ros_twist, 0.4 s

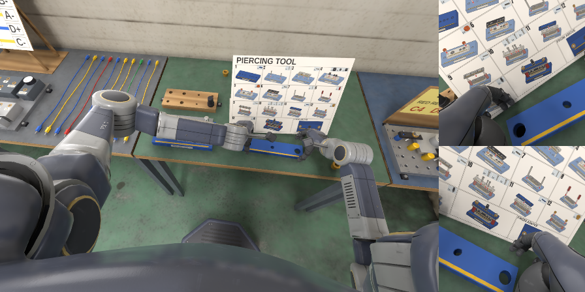R 473 -255 46, 1 21 -98, 100 -4 0, 82, tips 15 -1 124, 24 95 126, 6 95 125, -10 40 66, -21 39 60. L 479 -54 43, -1 -21 -98, -100 3 0, 82, tips 15 2 124, 24 -95 125, 6 -95 125, -10 -40 66, -22 -40 59. Base. Head 8 62. Camera 97 8 694, 46 7 -88, 14 -99 0

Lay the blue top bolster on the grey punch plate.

right_twist: {linear: {x: 0.002, y: -0.001, z: -0.015}, angular: {x: 0.00, y: 0.00, z: 0.00}}
right_gripper: {position: 0.073}
right_thumb: {thumb_x: 0.000, thumb_y: 0.013, thumb_z: 0.000}
right_index: {index_x: 0.000, index_y: -0.011, index_z: 0.000}
right_middle: {middle_x: 0.002, middle_y: -0.014, middle_z: 0.000}
right_ring: {ring_x: 0.000, ring_y: 0.000, ring_z: 0.000}
right_little: {little_x: 0.000, little_y: 0.000, little_z: 0.000}
left_twist: {linear: {x: 0.003, y: -0.001, z: -0.013}, angular: {x: 0.00, y: 0.00, z: 0.00}}
left_gripper: {position: 0.073}
left_thumb: {thumb_x: 0.000, thumb_y: -0.011, thumb_z: 0.000}
left_index: {index_x: 0.000, index_y: 0.014, index_z: 0.000}
left_middle: {middle_x: 0.000, middle_y: 0.012, middle_z: 0.000}
left_ring: {ring_x: 0.000, ring_y: 0.000, ring_z: 0.000}
left_little: {little_x: 0.000, little_y: 0.000, little_z: 0.000}
cmd_vel: {linear: {x: 0.000, y: 0.000}, angular: {z: 0.000}}
head: {pan: 0.00, tilt: 0.00}
